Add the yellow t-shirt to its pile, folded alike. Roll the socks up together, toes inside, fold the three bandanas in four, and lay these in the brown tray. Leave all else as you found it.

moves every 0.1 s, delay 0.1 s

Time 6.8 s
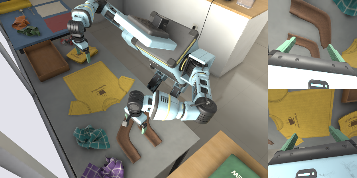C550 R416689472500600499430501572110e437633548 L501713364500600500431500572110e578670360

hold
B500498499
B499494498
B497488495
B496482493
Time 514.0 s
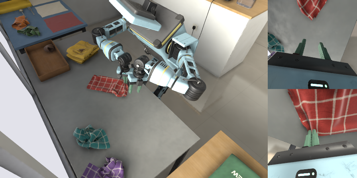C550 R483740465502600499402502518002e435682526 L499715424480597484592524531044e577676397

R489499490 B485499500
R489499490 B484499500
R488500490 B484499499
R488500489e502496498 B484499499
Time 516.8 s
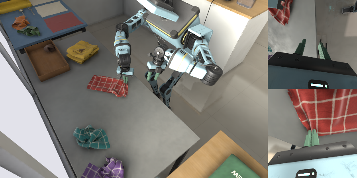C550 R483741466502600499402502518002e476682543 L528715451480597484592524531044e606676424

hold
hold
R500500500
hold
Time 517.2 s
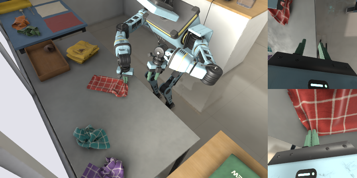C550 R483741466502600499402502518002e476682543 L528715452480597484592524531044e606676424

hold
R499500501500499500500
R499500503500498500500
R497500507500497500500
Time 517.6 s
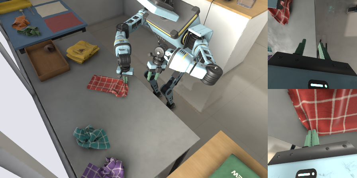C550 R482741466502600499401502517002e476682543 L528715452480597484592524531044e606676424

R496500510500496500500
R494500513500494500500
R494500515501492500500
R494500516501491501500
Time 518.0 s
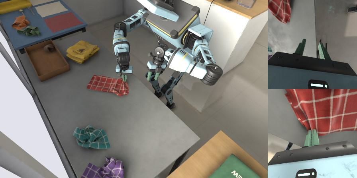C550 R480740471501600499400501510002e472683547 L528715452480597484592524531044e606676424

R494500517500491501500
R493500518500491500500
R493500517501491500500
R493500517501492500500
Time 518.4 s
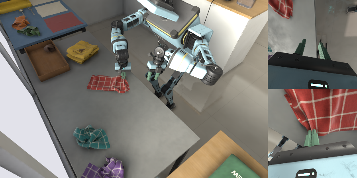C550 R478740478501600499400501496002e466683553 L528715452480597484592524531044e606676424

R494500517501492500500
R494500517500492500500e489496515
R494500517500492500500
R494500518500492500500
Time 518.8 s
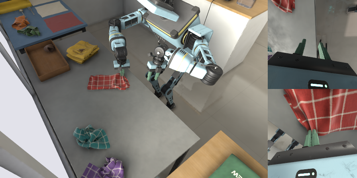C550 R475740485500600500401500484002e460682560 L528715452480597484592524531044e606676424

R494500517500491500500
R494500517501491500500
R495500517501492500500
R495500517500493500500
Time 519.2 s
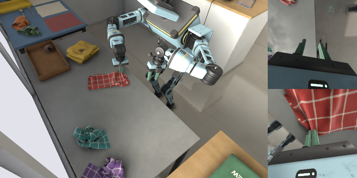C550 R472740493500600500404500471002e456682567 L528715452480597485592524531044e606676424

R495500516500493500500
R496500514500493500500
R497500511500494500500
R498500507
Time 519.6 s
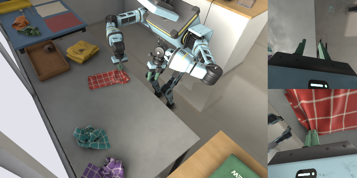C550 R470740499500600499408500461002e453682573 L528715452480597484592524531044e606676424

R498500504501498500500
R499500502
hold
hold
R500500501 L499500502500500500512
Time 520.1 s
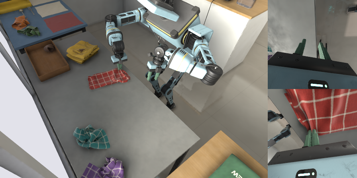C550 R469740501500600500409500458002e452682575 L528715452480597484592524531044e606676424

R500500502 L497501504500499501500
R501500504500499500500 L495502508499499502500
R501500506 L493503512499498503500
R502500508500498500500 L490504516499497505500
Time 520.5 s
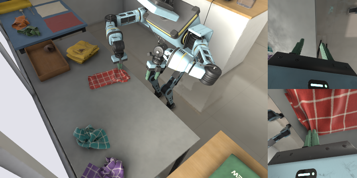C550 R470740502500600500409500458002e452682576 L526716454478596483591526532056e604676424

R502500509500498499500 L488504519499497505500
R502500510500498499500 L487504521498497505500
R502501510500497500500 L486505522498497506500
R502501510500497500500e497496509 L486505522499497506500
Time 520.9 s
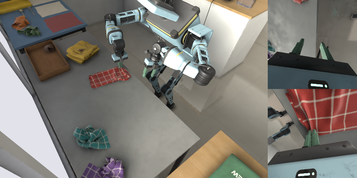C550 R471740506500600500411500455002e450682580 L521718462472594480587534535056e597677424

R502500510500498500500 L487504521499497506500
R502499510500498500500 L487504521498497506500
R502500511500498500500 L487505521498497506500e474500507
R502501511500497500500 L486505522498497506500
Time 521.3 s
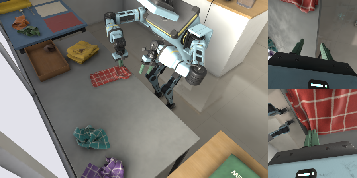C550 R471740510500600500412500452002e449681583 L515720472464590476582543538056e586678426

R502500510500497500500 L486504521499496506500
R502500510 L487504521499496505500
R502500510500498500500 L487505521498497505500
R502500510500497500500 L487505522498497506500
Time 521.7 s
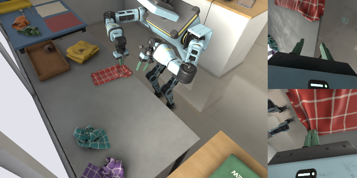C550 R472740515500600500414500449002e448681587 L509722481458587472576550541056e574679429

R502500510500497500500 L487504522498497506500
R502500510501498500500 L487504521498497506500
R502500510501498499500 L488504519499497505500e475501517
R502500508500498499500 L489503517499497505500e479493514
